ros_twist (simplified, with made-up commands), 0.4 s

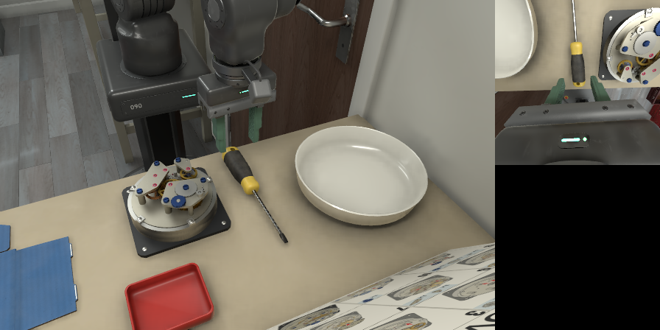R 505 66 73, 0 0 -100, 9 -100 0, 50. Camera 975 -101 485, -68 27 -69, 36 93 1

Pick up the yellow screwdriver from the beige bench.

twist: {linear: {x: 0.000, y: 0.001, z: -0.009}, angular: {x: -0.01, y: 0.01, z: 0.00}}
gripper: {position: 0.050}
